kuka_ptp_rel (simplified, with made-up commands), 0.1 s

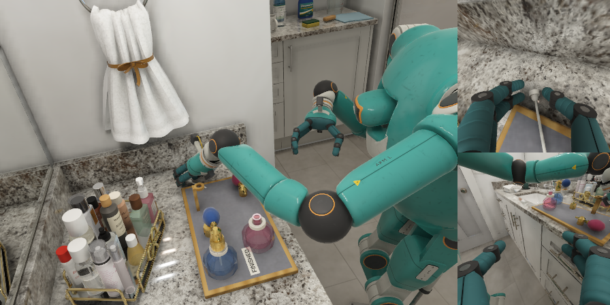R joints 11 6 -12 139 -116 84 -127, 296 30 76, 16 94 -30, 99 -16 1, 91, tips 0 -55 145, 12 54 147, -12 54 147. L joints 67 45 -50 87 -125 55 -89, 651 101 23, 59 -36 -72, -71 -67 -24, 27, tips 0 22 145, 12 -23 146, -12 -22 146. Torso joints 474. Base. Camera 352 873 633, 18 -81 -55, -98 -15 -10

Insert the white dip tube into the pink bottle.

R: GRIP(91.7)
L: GRIP(27.0)
L: SET_thumb({thumb_x 0.0, thumb_y 1.1, thumb_z 0.1})
